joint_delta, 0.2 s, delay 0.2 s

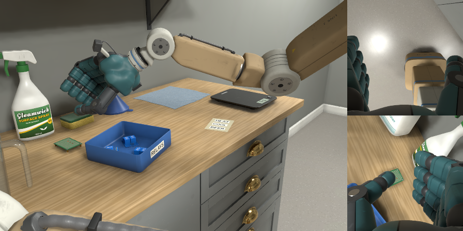R joints 30 34 81 29 -53 63, 772 -420 140, 84 -1 -54, 28 -85 44, 35, tips 0 -33 180, 43 28 183, 14 28 183, -14 28 183, -43 28 183. L joints 48 12 54 14 -100 97, 654 241 -12, 0 0 -100, 0 -100 0, 156, tips 0 97 180, 43 -93 183, 14 -93 183, -14 -93 183, -43 -93 183. Torso joints 590. Camera 533 357 382, -2 -93 -36, -100 3 -3

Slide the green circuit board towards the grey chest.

R578462374489495525501t500499500i500501500m500501500r500501500l500501500 L500500500500499500500
